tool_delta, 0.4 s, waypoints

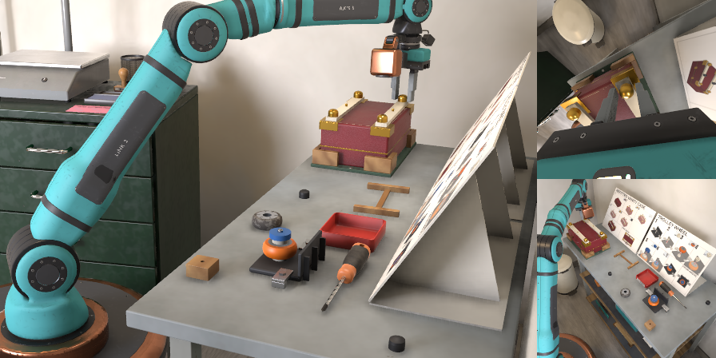R 345 395 1780, 0 100 0, 81 0 -59, 32. Camera 1329, 0 33 94, 100 -1 0

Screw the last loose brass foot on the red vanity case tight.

R500500501500500420500
